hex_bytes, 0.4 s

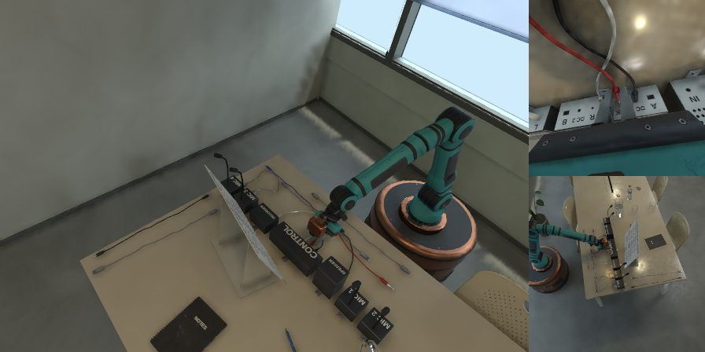R 286 1139 770, -38 87 -32, 65 0 -76, 12. Base. Camera 1929, 5 71 71, 100 -7 0

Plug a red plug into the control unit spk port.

7687FA85F800800800FEE800800800
